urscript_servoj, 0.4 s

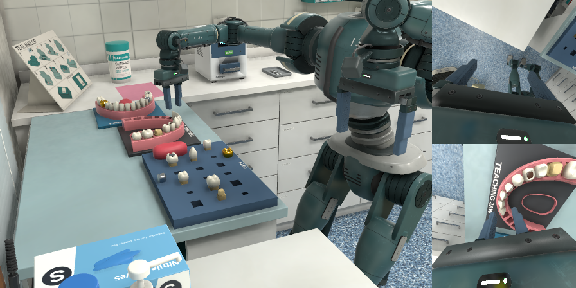R joints 97 86 -95 103 -89 92 -88, 385 -464 101, 0 0 -100, 96 27 0, 33. L joints 120 67 -95 108 -71 108 -137, 391 329 251, 0 0 -100, 0 -100 0, 110. Torso joints 418. Base. Camera 953 765 530, -47 -79 -40, -85 52 -3
servoj([1.6956, 1.4955, -1.6505, 1.8047, -1.5480, 1.6084, -1.5395]) # right
rq_move(178) # right
servoj([2.0993, 1.1748, -1.6611, 1.8782, -1.2472, 1.8837, -2.3947]) # left
rq_move(0) # left
set_torso([0.418])
set_base([0.000, 0.000, 0.0000])

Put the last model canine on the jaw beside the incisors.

servoj([1.6718, 1.3368, -1.6181, 1.8789, -1.5241, 1.6070, -1.1686]) # right
